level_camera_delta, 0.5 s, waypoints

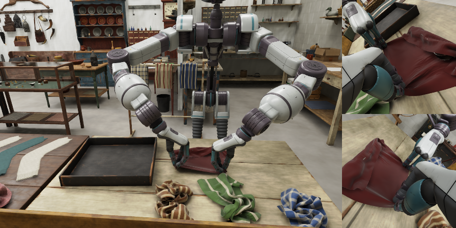R 19 553 856, -1 100 -8, 100 1 -7, 0, tips 19 49 154, 29 63 155, 6 63 154. L 214 577 846, 0 100 -2, 100 0 -8, 0, tips 20 -51 153, 29 -62 155, 5 -63 155. Base. Camera 1402, -1 36 93, 100 2 0

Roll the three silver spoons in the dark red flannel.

R499499500500500500500t504522493i500486495m500493497 L505478505493500501501t502484495i500510496m501507497 B500500500
